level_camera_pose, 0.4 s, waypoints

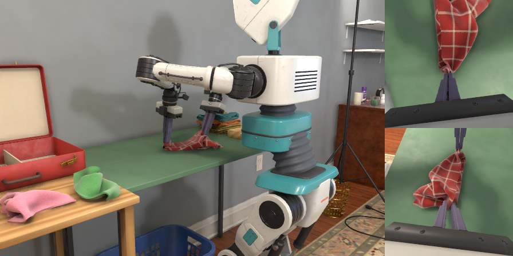R 59 372 1650, -31 91 -29, -68 0 73, 13. L -118 365 1496, -10 99 10, 70 14 -70, 2. Base. Camera 421, 0 20 98, 100 0 0
R515593662469591471432500573013 L471591624490599510570514430002 B500500500

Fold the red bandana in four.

R515592662470591471432500573002 L471591624490599510570514430000
